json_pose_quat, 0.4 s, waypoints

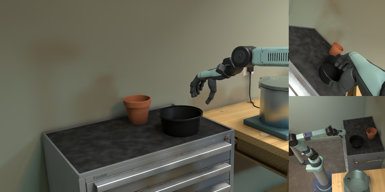R 437 138 180, 25 13 -96, 88 39 28, 47, tips 15 16 124, 21 78 125, 4 78 125, -13 78 121, -28 80 109. Camera -664 844 571, 88 -38 -28, -41 -91 -4
{"arm": {"position": [0.437, 0.138, 0.180], "rotation": [0.069, 0.538, 0.831, 0.122], "gripper": 0.047, "thumb": [0.015, 0.016, 0.124], "index": [0.021, 0.078, 0.125], "middle": [0.004, 0.078, 0.125], "ring": [-0.013, 0.078, 0.121], "little": [-0.028, 0.080, 0.109]}}

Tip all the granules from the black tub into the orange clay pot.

{"done": true}
